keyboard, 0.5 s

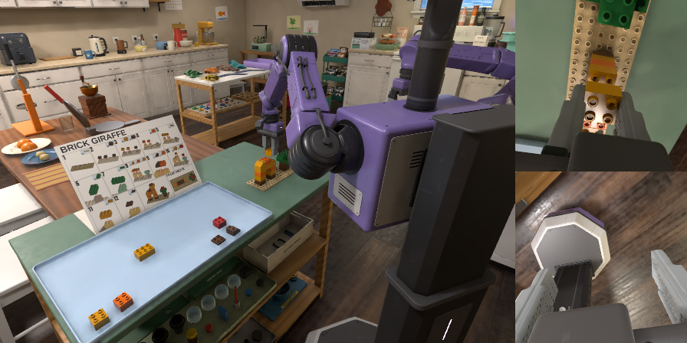R 502 327 1048, 0 100 0, 94 0 33, 94. L 43 491 1118, 0 100 0, 76 0 -65, 31. Base. Camera 618, -1 46 89, 100 2 0

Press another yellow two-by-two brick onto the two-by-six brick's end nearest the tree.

L> f17 s1 x9
